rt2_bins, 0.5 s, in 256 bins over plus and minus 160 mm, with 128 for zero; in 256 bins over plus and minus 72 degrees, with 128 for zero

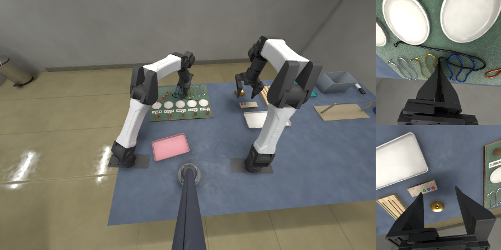R 401 -292 110, -5 4 -100, 0 100 4, 75. L 509 39 15, 28 -14 -95, 21 97 -9, 2. Camera -93 3 620, 51 2 -86, 4 -100 0

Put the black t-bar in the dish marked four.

0 128 128 128 128 128 128 0 126 129 132 129 129 128 255
